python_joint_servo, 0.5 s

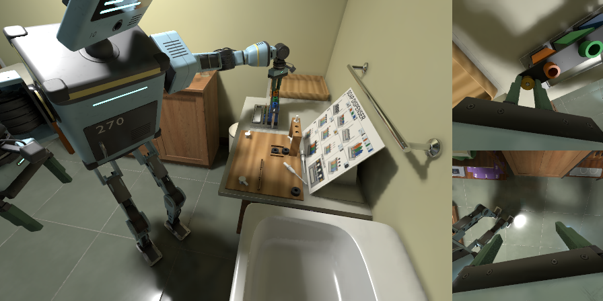R joints 123 70 -69 134 -73 98 -162, 363 -273 296, 10 12 -99, 75 -66 -1, 110. L joints -11 74 58 50 68 -95 114, 197 844 129, 0 1 -100, -21 -98 -1, 25. Torso joints 397. Base. Camera 823 -210 657, -54 54 -64, 72 70 -1
right.servo_j([2.148, 1.226, -1.208, 2.337, -1.266, 1.715, -2.834])
right.gripper.move(0.110)
left.servo_j([-0.196, 1.297, 1.019, 0.867, 1.192, -1.664, 1.996])
left.gripper.move(0.025)
torso.move(0.397)
base.move(0.000, 0.000, 0.000)

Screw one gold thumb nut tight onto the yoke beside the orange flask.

right.servo_j([2.150, 1.226, -1.207, 2.336, -1.265, 1.716, -2.834])
left.servo_j([-0.299, 1.311, 1.047, 0.873, 1.262, -1.633, 0.927])
left.gripper.move(0.022)
